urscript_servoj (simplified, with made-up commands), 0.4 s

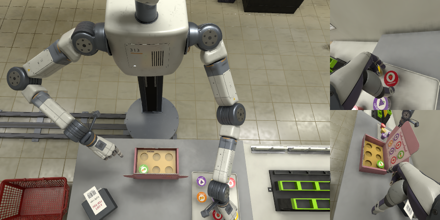R joints 22 62 -45 122 67 -51 -15, 410 -193 963, 0 0 -100, 50 87 0, 72, tips 15 -12 123, 15 106 124, 6 44 75, -10 40 66, -21 39 60. L joints 47 24 -49 52 14 -60 75, 715 312 869, 8 -9 -99, -73 -68 0, 38, tips 15 -10 124, 15 -82 125, 6 -43 74, -10 -40 66, -21 -39 59. Torso joints 835. Base. Camera 635 17 1987, -38 5 -92, 4 100 4
right: servoj([0.3830, 1.0857, -0.7892, 2.1275, 1.1611, -0.8982, -0.2616])
right: rq_move(64)
right: set_thumb([0.015, -0.012, 0.123])
right: set_index([0.015, 0.106, 0.124])
right: set_middle([0.006, 0.044, 0.075])
right: set_ring([-0.010, 0.040, 0.066])
right: set_little([-0.021, 0.039, 0.060])
left: servoj([0.8148, 0.4175, -0.8489, 0.9134, 0.2512, -1.0385, 1.3013])
left: rq_move(155)
left: set_thumb([0.015, -0.010, 0.124])
left: set_index([0.015, -0.082, 0.125])
left: set_middle([0.006, -0.043, 0.074])
left: set_ring([-0.010, -0.040, 0.066])
left: set_little([-0.021, -0.039, 0.059])
set_torso([0.835])
set_base([0.000, 0.000, 0.0000])

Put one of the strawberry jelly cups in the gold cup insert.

right: servoj([0.3821, 1.0866, -0.7890, 2.1283, 1.1611, -0.8974, -0.2613])
right: rq_move(65)
right: set_index([0.016, 0.106, 0.124])
right: set_middle([0.006, 0.043, 0.075])
right: set_ring([-0.010, 0.040, 0.067])
left: servoj([0.8125, 0.4163, -0.8507, 0.9160, 0.2459, -1.0384, 1.3069])
set_base([0.000, 0.000, -0.0002])
